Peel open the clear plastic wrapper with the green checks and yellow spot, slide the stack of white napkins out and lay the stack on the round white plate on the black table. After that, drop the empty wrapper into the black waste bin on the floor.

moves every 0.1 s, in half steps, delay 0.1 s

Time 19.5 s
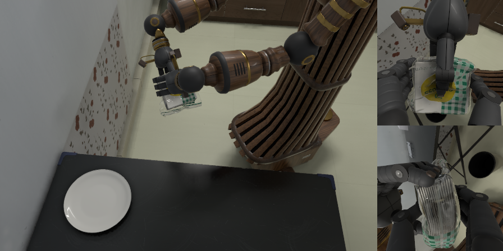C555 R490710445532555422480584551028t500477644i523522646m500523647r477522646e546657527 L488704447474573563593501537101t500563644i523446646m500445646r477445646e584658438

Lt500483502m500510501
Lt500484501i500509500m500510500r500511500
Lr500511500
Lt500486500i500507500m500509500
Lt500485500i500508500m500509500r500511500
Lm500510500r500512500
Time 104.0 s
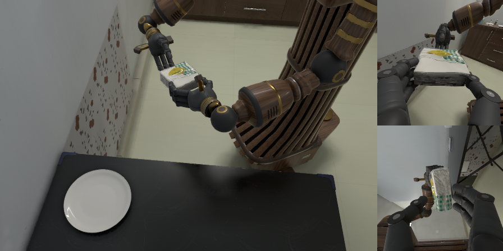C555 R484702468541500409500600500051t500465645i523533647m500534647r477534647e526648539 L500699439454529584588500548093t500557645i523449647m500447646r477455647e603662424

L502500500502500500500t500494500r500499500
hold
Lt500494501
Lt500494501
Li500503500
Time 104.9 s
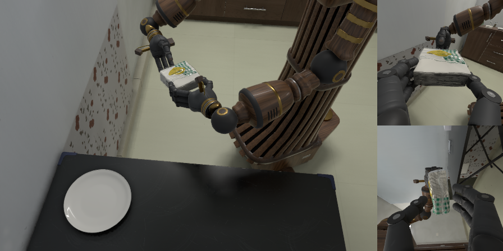C555 R485703466537500407500600500051t500465645i523533647m500534647r477534647e528650539 L500699439454528584588500548095t500559644i523449647m500447646r477454647e603662424

R520496469 Li500504500
R518492469500502500500
R516494471 Lt500493501
R515496474
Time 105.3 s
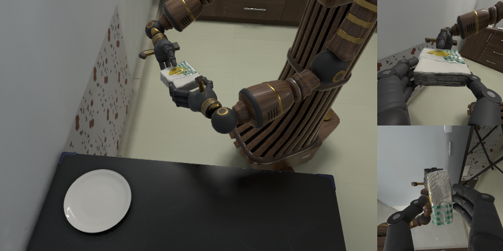C555 R489702459535500406500600501051t500464645i523533647m500534647r477534647e536654538 L500699439454528584588500548095t500559644i523449647m500447646r477454647e603662424

R512496480 Lt500492501
R509496487
R503496494
hold
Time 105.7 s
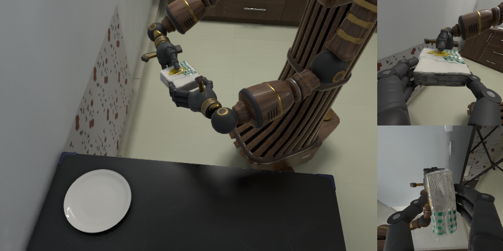C555 R491702455534500406500600501051t500464645i523533647m500534647r477534647e539656536 L500699439454528584588500548094t500558645i523449647m500447646r477454647e603662424

R500500500 Lr500501500
hold
Rt500504500i500495500m500496500r500496500
Rt500511500m500489500r500489500
Rt500507500i500494500m500490500r500494500
R500498500t500506500i500494500m500495500r500495500
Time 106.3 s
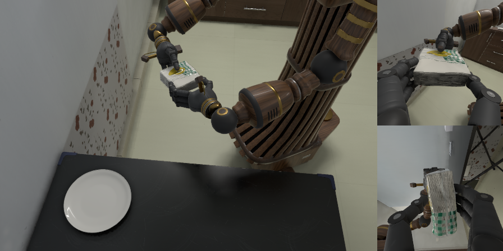C555 R491702455534500406500600501045t500467645i523531647m500530647r477530647e539656536 L500699439454528584588500548094t500558645i523449647m500447646r477454647e603662424

Rt500504500i500494500m500497500r500496500
Rt500504499i500498499r500498499
R502498500t500508498i500498499m500495499r500496499
Rt500511497i500496499m500494499r500494499
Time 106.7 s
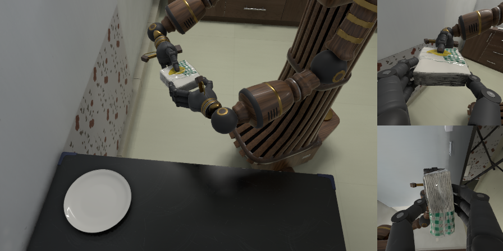C555 R491701455534500406500600501035t500472645i523525647m500525647r477525647e539656536 L500699439454528584588500548094t500558645i523449647m500447646r477454647e603662424

Ri500496499
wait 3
Rt500507498r500496499
R500498502t500506498i500498499m500496499r500497499
R499498504t500505499i500498500
R497500506
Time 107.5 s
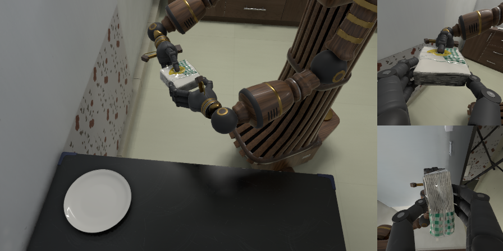C555 R491701455534500406500600501032t500475645i523524646m500524647r477524647e539656536 L500699439454528584588500548094t500558645i523449647m500447646r477455647e603662424

R497502507t500505499i500499500
R496500511t500505499m500497500r500498500
R493500513t500505499
R493500513
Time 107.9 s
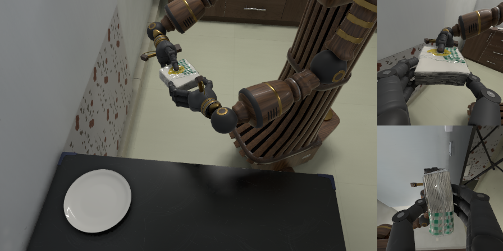C555 R490702456534500406500600501033t500474645i523525647m500525647r477524647e539656537 L500699439454528584588500548094t500558645i523449647m500447646r477455647e603662424

R494500511 Lt500494500
R496502511m500496499r500497499
hold
Lr500499500
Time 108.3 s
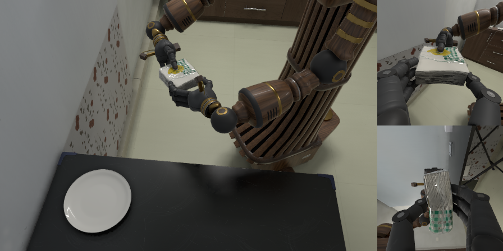C555 R489702458534500406500600500034t500473645i523525647m500525647r477525647e537655537 L500699439454528584588500548094t500558644i523449647m500447646r477454647e603662424

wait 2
R497498507 Li500503500
R496498509t500505499
R496500511
R493502513t500504499m500497499
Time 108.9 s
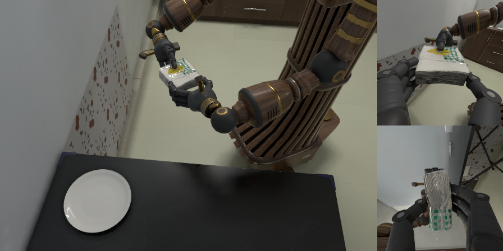C555 R489702459534500406500600500034t500473646i523525647m500525647r477525647e537655538 L500699439454528584588500548094t500558644i523449647m500447646r477454647e603662424

R493502513
R494500511
R497500507
hold
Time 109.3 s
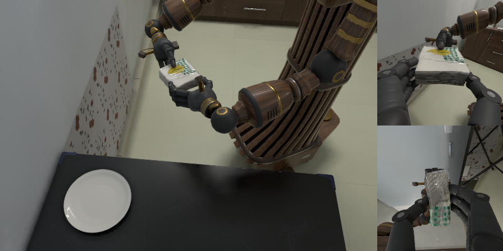C555 R488702460534500406500600500034t500473646i523525647m500525647r477524647e536655538 L500699439454528584588500548094t500558644i523449647m500447646r477454647e603662424

Li500504500
hold
Ri500499500
R502500500t500502499i500500499m500499499r500499500
R503500496t500499499i500502500m500501499r500502500
R506498489t500498499i500503500m500503499r500503500
R509496483t500498500r500503500
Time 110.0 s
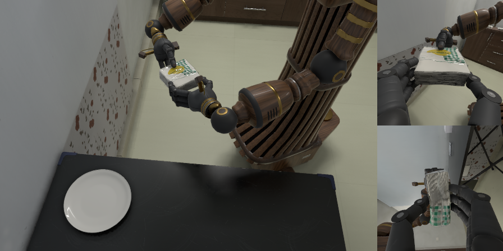C555 R488702460534500406500600500036t500472645i523526646m500526647r477526647e536655538 L500699439454528584588500548094t500558644i523449646m500447646r477454647e603662424

R512496480t500498500m500502500
R514494478t500499500
R514494478
R512496482
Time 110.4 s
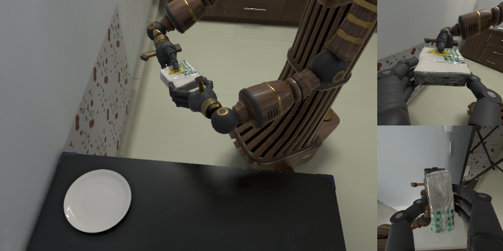C555 R491701455534500406500600501040t500471645i523528647m500528647r477528647e539656537 L500699439454528584588500548094t500558644i523449646m500447646r477454647e603662424

R507498487
R506498491
R503498494
hold
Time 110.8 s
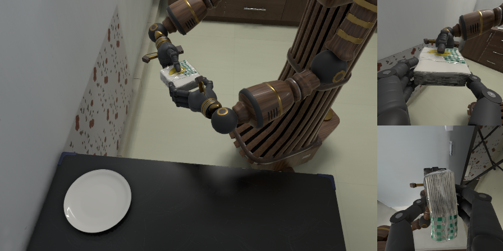C555 R492701453534500406500600501040t500470645i523528647m500528647r477528647e540656535 L500699439454528584588500548094t500558644i523449646m500447646r477454647e603662424

hold
Rt500504500i500496500m500496500r500495500
Rt500505500i500495500m500495500r500494500
Rt500505500m500495500
Rt500505500i500495500m500495500r500495500
Rt500506498i500497499m500497499r500496498
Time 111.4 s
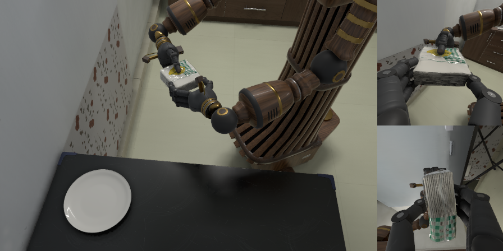C555 R492701453534500406500600501034t500473646i523525647m500525647r477525647e541656535 L500699439454528584588500548094t500558644i523449646m500447646r477454647e603662424

Rt500513496i500494498m500494498r500492497
Rt500518494i500491497m500491497r500490497 Lt500493501
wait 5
Lt500494501i500503500m500505501r500499500
Lt500500502i500496501m500498502r500492501
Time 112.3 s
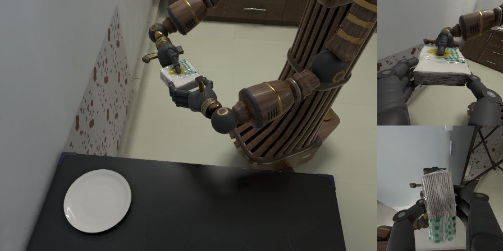C555 R492701453534501406500600501029t500477644i523523646m500523646r477523646e541656535 L500699439454528584588500548094t500558644i523449646m500447646r477454647e603662424

Lt500507501i500489500m500491501r500485500
Li500488500m500490500r500483500
Lt500506500i500490499m500492499r500488499
Lt500505499i500495499m500496499
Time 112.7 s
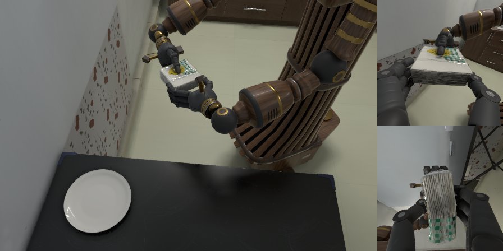C555 R492701453534500406500600501029t500477644i523523646m500523646r477523646e541656535 L500699439454528584588500548110t500565645i523438647m500437647r477439647e603662424

Lt500503500i500498500m500499500
Lt500501500
hold
Lt500499500
Li500501500
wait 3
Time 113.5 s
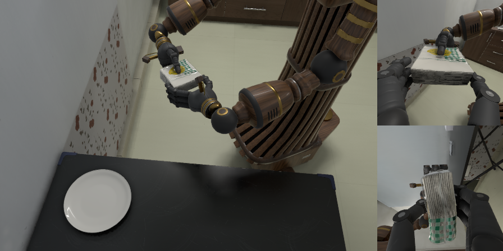C555 R492701453534500406500600501029t500477644i523523646m500523646r477523646e541656535 L500699439454528584588500548114t500567645i523435647m500435647r477435647e603662424

L503500496
L505500493
L509500487
L510498480
L510498482
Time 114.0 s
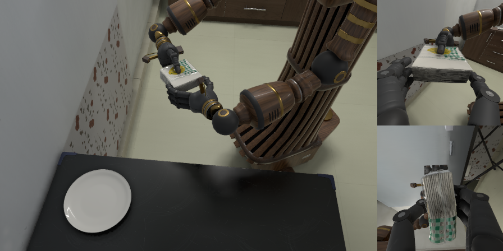C555 R492701453534500406500600501029t500477644i523523646m500523646r477523646e541656535 L501699437454528584588500548114t500567645i523435647m500435647r477435647e604662423

hold
hold
hold
hold
